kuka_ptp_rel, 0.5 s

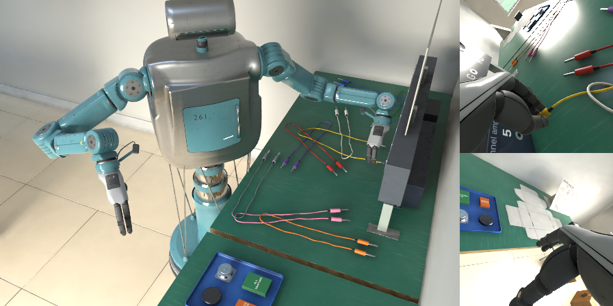R joints 23 67 -6 132 54 -84 40, 439 -342 235, 0 0 -100, 100 0 0, 96, tips 15 -12 123, 21 106 124, 4 106 125. L joints -18 41 51 80 85 -87 -87, 260 585 48, 8 2 -100, -74 67 -4, 8, tips 15 -34 125, 21 -56 126, 5 -57 125. Torso joints 292. Base. Camera 1348 -268 1114, -76 20 -62, 29 96 -4

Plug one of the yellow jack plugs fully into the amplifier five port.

R: PTP_REL {A1 -0.07, A2 0.03, A3 0.06, A4 0.00, A5 0.02, A6 0.04, A7 -0.01}
L: PTP_REL {A1 3.20, A2 3.05, A3 -2.38, A4 -5.06, A5 0.48, A6 -0.58, A7 -0.77}
L: GRIP(0.0)
